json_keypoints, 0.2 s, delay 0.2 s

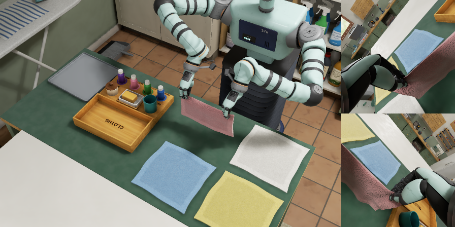R 584 -98 184, -1 0 -100, 100 -1 -1, 0, tips 12 29 105, 17 42 105, 5 41 106. L 586 91 184, 0 0 -100, -100 1 0, 0, tips 13 -29 105, 18 -41 105, 4 -41 105. Base. Camera 1558 480 1333, -55 -38 -74, -55 84 -2
{"right": {"points": [584.9, -98.3, 303.6, 574.1, -98.2, 183.6, 594.1, -98.4, 183.5], "thumb": [12.3, 29.4, 105.0], "index": [16.7, 41.9, 105.1], "middle": [5.4, 41.4, 105.5]}, "left": {"points": [586.3, 91.0, 303.9, 576.2, 91.5, 183.9, 596.2, 91.3, 183.9], "thumb": [13.0, -28.8, 105.3], "index": [18.1, -41.4, 105.3], "middle": [4.3, -41.4, 105.1]}, "base": [0.0, 0.0, 0.000]}

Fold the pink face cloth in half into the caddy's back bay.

{"right": {"points": [642.9, -95.4, 305.7, 632.9, -95.2, 185.7, 652.9, -95.0, 185.7], "thumb": [15.5, 56.4, 93.2], "index": [16.1, 27.0, 97.8], "middle": [4.2, 32.6, 100.6]}, "left": {"points": [640.4, 94.4, 306.0, 630.4, 94.6, 186.0, 650.4, 94.8, 186.0], "thumb": [15.7, -57.2, 92.7], "index": [15.6, -25.1, 97.5], "middle": [4.4, -34.0, 100.3]}}
